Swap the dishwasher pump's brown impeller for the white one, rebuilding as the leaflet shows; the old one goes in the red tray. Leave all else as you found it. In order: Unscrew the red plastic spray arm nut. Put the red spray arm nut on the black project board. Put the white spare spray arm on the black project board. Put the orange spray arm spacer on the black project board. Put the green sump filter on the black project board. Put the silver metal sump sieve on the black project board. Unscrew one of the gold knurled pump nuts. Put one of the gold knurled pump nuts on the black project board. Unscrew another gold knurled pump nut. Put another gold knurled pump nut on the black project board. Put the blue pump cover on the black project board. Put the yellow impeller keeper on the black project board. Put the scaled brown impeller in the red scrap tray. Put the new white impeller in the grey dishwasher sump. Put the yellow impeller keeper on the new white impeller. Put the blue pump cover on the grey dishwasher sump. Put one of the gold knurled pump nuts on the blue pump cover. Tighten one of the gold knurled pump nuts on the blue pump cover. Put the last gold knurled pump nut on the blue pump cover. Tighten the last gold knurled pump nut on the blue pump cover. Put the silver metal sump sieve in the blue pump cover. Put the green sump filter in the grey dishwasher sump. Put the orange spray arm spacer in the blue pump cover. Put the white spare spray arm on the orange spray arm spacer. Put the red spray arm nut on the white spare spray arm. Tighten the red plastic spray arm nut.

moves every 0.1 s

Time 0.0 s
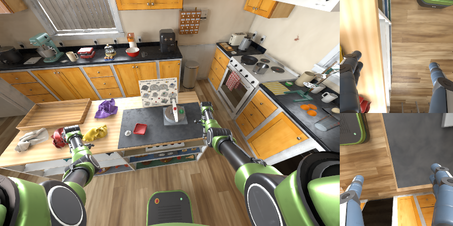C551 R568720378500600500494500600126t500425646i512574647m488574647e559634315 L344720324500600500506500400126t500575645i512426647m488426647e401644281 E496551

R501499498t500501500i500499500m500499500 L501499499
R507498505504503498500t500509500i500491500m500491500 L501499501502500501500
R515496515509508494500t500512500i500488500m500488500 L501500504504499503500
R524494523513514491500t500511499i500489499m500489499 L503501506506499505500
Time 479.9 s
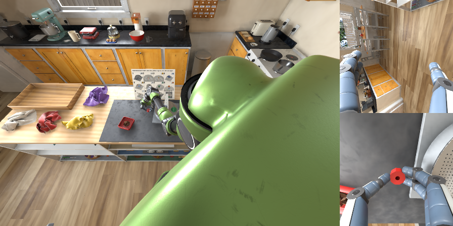C556 R449716403500600501600500510021t500481644i512519646m488519646e501650326 L362669206418557509557582494126t500575645i512426647m488426647e475660193 E446556

R548456501499488500500
R554459501499488500500
R556462502499487499500
R557464501500487499500
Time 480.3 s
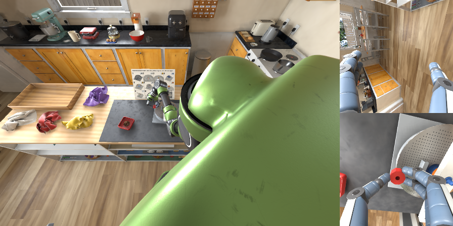C556 R466702404499600500597500523021t500481644i512519646m488519646e508652325 L362669206418557509557582494126t500575645i512426647m488426647e475660193 E446556

R558467501500487499500
R557470501499488500500
R551478501499489500500
R542487501499491500500
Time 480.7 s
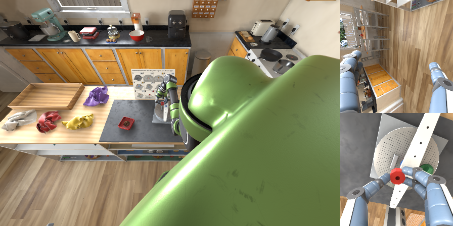C556 R483693404499600500593501536021t500481644i512519646m488519646e513652326 L362669206418557509557582494126t500575645i512426647m488426647e475660193 E446556

R528499500
R516508500500497499500
R507509499500498499500
hold
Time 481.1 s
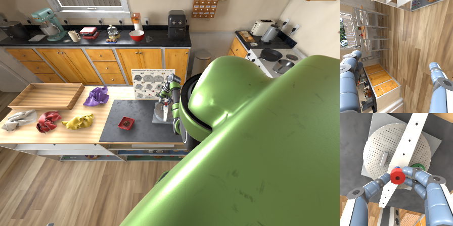C556 R489695405500600500592500540021t500481644i512519646m488519646e516652327 L362669206418557509557582494126t500575645i512426647m488426647e474660193 E446556

hold
hold
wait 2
R500504499
R500509500
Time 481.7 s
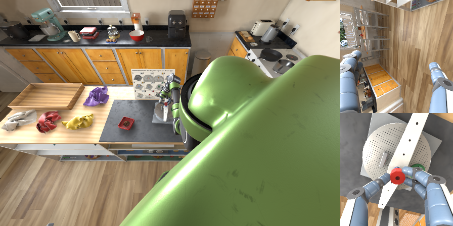C556 R489696405500600500591500541021t500481644i512519646m488519646e516652327 L362669206418557509557582494126t500575645i512426647m488426647e474660193 E446556

R500513499
R500512499
R500508499
hold
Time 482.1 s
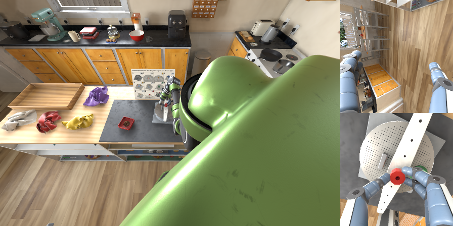C556 R489700405500600500591500541021t500481644i512519646m488519646e516652327 L362669206418557509557582494126t500575645i512426647m488426647e474660193 E446556

hold
hold
hold
R500499500500502500500
R500499500500507500500
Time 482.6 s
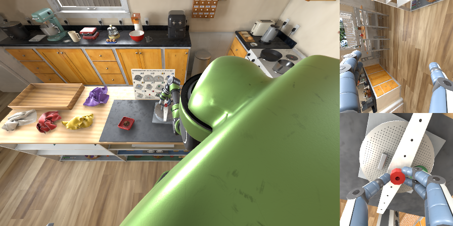C556 R489700405500600500592500540021t500481644i512519646m488519646e515652327 L362669206418557509557582494126t500575645i512426647m488426647e474661193 E446556

R500499500500519500500
R500500500500534500500
R500500501501551500500
R500500501501563500500
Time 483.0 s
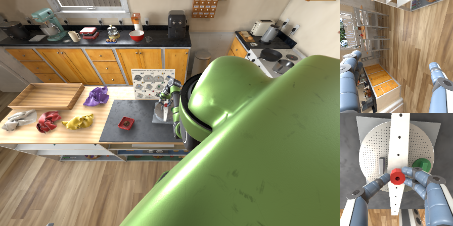C556 R489700405501600500600499501021t500481644i512519646m488519646e516654322 L362669206418557509557582494126t500575645i512426647m488426647e474660193 E446556

R500499501501570501500
R501499501501573501500
R501499500501574501500
R500499500502570501500
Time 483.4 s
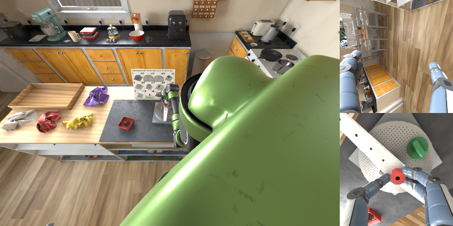C556 R489700405501600498576498435020t500481644i512519646m488519646e516658311 L362669206418557509557582494126t500575645i512426647m488426647e474661193 E446556

R500499500502551501500
hold
hold
R499499500
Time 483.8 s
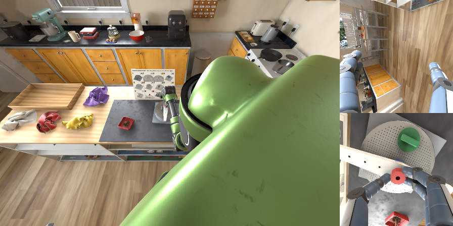C556 R489700406499600500541500409020t500481644i512519646m488519646e515660307 L362669206418557509557582494126t500575645i512426647m488426647e474661193 E446556

hold
hold
R499499500500498500500t500503499i500496499m500496499
R499498500500494500500t500499500i500499500m500499500
R499498500500481500500t500498500i500501500m500501500
